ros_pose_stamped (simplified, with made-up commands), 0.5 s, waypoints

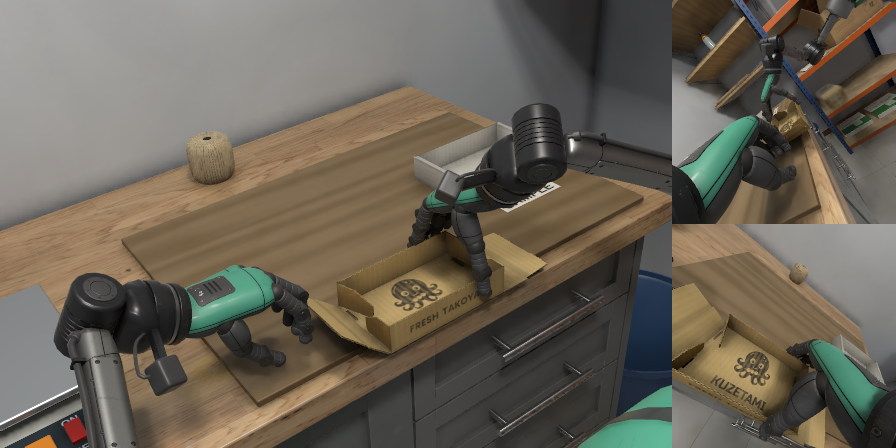R 547 -52 44, 1 6 -100, 100 0 1, 96, tips 15 -15 122, 21 110 123, 4 107 124, -13 106 122, -28 102 103. L 541 183 52, 0 -46 -89, 0 89 -46, 21, tips 15 -29 125, 21 -64 125, 4 -65 125, -12 -65 122, -27 -67 109. Base. Camera -21 443 583, 73 -43 -53, -56 -83 -9
right_pose: {position: {x: 0.5472, y: -0.0522, z: 0.0438}, orientation: {x: -0.706, y: -0.708, z: -0.024, w: 0.021}}
right_gripper: {position: 0.0960}
right_thumb: {thumb_x: 0.0151, thumb_y: -0.0147, thumb_z: 0.1219}
right_index: {index_x: 0.0213, index_y: 0.1100, index_z: 0.1225}
right_middle: {middle_x: 0.0039, middle_y: 0.1066, middle_z: 0.1245}
right_ring: {ring_x: -0.0129, ring_y: 0.1058, ring_z: 0.1219}
right_little: {little_x: -0.0280, little_y: 0.1018, little_z: 0.1031}
left_pose: {position: {x: 0.5407, y: 0.1831, z: 0.0520}, orientation: {x: 0.000, y: -0.971, z: 0.237, w: 0.002}}
left_gripper: {position: 0.0211}
left_thumb: {thumb_x: 0.0148, thumb_y: -0.0287, thumb_z: 0.1249}
left_index: {index_x: 0.0211, index_y: -0.0645, index_z: 0.1254}
left_middle: {middle_x: 0.0039, middle_y: -0.0652, middle_z: 0.1248}
left_ring: {ring_x: -0.0125, ring_y: -0.0653, ring_z: 0.1220}
left_little: {little_x: -0.0272, little_y: -0.0670, little_z: 0.1092}
base: {forward: 0.0000, left: 0.0000, turn_left: 0.000}

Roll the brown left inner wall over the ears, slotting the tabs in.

right_pose: {position: {x: 0.5464, y: -0.0521, z: 0.0405}, orientation: {x: -0.706, y: -0.708, z: -0.020, w: 0.024}}
right_gripper: {position: 0.0928}
right_thumb: {thumb_x: 0.0151, thumb_y: -0.0072, thumb_z: 0.1242}
right_index: {index_x: 0.0212, index_y: 0.1057, index_z: 0.1242}
right_middle: {middle_x: 0.0039, middle_y: 0.1051, middle_z: 0.1249}
right_ring: {ring_x: -0.0128, ring_y: 0.1038, ring_z: 0.1224}
right_little: {little_x: -0.0280, little_y: 0.1024, little_z: 0.1033}
left_pose: {position: {x: 0.5403, y: 0.1154, z: 0.0662}, orientation: {x: 0.000, y: -0.965, z: 0.262, w: 0.002}}
left_gripper: {position: 0.0210}
left_thumb: {thumb_x: 0.0148, thumb_y: -0.0284, thumb_z: 0.1250}
left_index: {index_x: 0.0211, index_y: -0.0647, index_z: 0.1254}
left_middle: {middle_x: 0.0039, middle_y: -0.0642, middle_z: 0.1248}
left_ring: {ring_x: -0.0125, ring_y: -0.0643, ring_z: 0.1220}
left_little: {little_x: -0.0275, little_y: -0.0668, little_z: 0.1092}
base: {forward: -0.0001, left: -0.0001, turn_left: 0.000}
